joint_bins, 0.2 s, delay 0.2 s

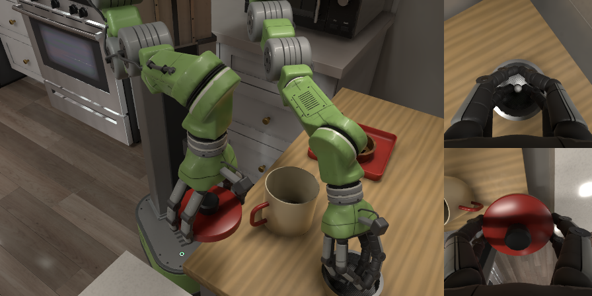R joints 2 21 85 4 123 143 -164, 593 -217 144, 0 0 -100, 28 -96 0, 106, tips 18 -61 147, 18 61 147, -18 62 147, -18 -62 147. L joints -19 44 27 26 151 77 -98, 778 -13 42, 53 -6 -85, -12 -99 0, 0, tips 18 7 146, 18 -6 147, -18 -14 146, -18 14 146. Torso joints 675. Base. Camera 1003 -410 662, -68 36 -64, 47 88 0

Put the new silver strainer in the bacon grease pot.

128 128 128 128 128 128 128 185 128 127 128 128 128 128 128 128 128 128 128 128 127 123 147 132 121 151 117 0 128 128 128 128 128 128 128 128 128 128 128 128 128 128 128 128
